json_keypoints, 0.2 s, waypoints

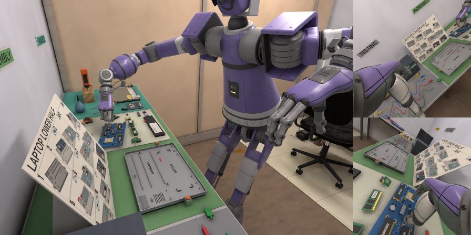R 450 -390 73, -1 1 -100, 52 85 0, 30, tips 15 16 124, 15 78 125, 6 43 74, -10 40 66. L 324 381 316, 0 0 -100, -90 44 0, 96, tips 15 12 123, 21 -106 124, 4 -106 125, -13 -107 122. Base. Camera 748 538 528, -54 -72 -43, -80 60 -1
{"right": {"points": [451.7, -391.4, 193.2, 437.3, -411.8, 73.1, 463.4, -369.0, 73.2], "thumb": [15.0, 15.5, 124.3], "index": [14.7, 77.9, 125.1], "middle": [6.0, 43.5, 74.2], "ring": [-10.2, 40.1, 66.4]}, "left": {"points": [324.5, 381.4, 436.3, 271.9, 406.7, 316.5, 376.3, 356.2, 316.2], "thumb": [15.1, 12.0, 123.1], "index": [21.1, -105.7, 124.2], "middle": [4.0, -106.2, 125.3], "ring": [-12.5, -106.9, 121.5]}, "base": [0.0, 0.0, 0.000]}

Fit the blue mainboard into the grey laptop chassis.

{"right": {"points": [452.0, -385.2, 187.2, 440.0, -406.6, 67.1, 464.8, -362.9, 67.3], "thumb": [15.3, 16.2, 124.3], "index": [14.6, 78.0, 125.1], "middle": [6.9, 43.5, 74.1], "ring": [-10.2, 40.1, 66.0]}, "left": {"points": [324.4, 381.0, 436.9, 271.8, 406.4, 317.0, 376.2, 355.9, 316.7]}, "base": [0.5, 0.3, 0.000]}
